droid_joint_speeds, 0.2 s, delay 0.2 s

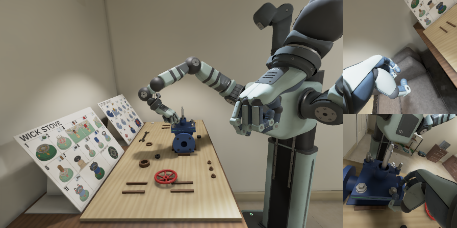R joints 133 18 11 74 29 -96 -141, 449 -267 158, -30 -17 -94, -50 87 1, 15, tips 14 20 90, 15 59 92, 6 37 62, -8 33 55. L joints 158 35 29 86 44 -33 -49, 557 293 298, -1 0 -100, -98 20 1, 11, tips 14 -22 91, 14 -57 92, 5 -36 62, -8 -34 55. Torso joints 674. Base. Camera 809 484 417, -42 -88 -24, -89 44 -6

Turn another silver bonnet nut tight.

[-0.08, 0.03, 0.03, 0.02, -0.02, 0.09, 0.02, 0.82, 0.000, 0.000, 0.000, 0.000, 0.000, 0.000, 0.000, 0.000, 0.000, 0.000, 0.000, 0.000, 0.00, 0.00, 0.00, 0.00, 0.00, 0.00, 0.00, 0.86, 0.000, 0.000, 0.000, 0.000, 0.000, 0.000, 0.000, 0.000, 0.000, 0.000, 0.000, 0.000, 0.000, 0.000, 0.000, 0.00]
